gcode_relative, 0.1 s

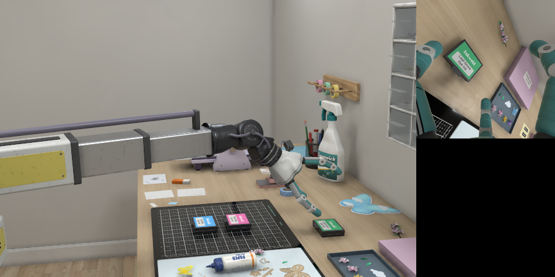R 247 -868 108, -3 -76 -65, -88 -30 38, 127, tips 0 -71 147, 63 36 147, -62 36 147. Camera -968 -439 548, 97 -12 -22, -13 -99 -3

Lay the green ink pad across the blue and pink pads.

G91 G1 X0.3 Y-10.8 Z-9.5 A3.3 B0.3 C0.2 S118.9
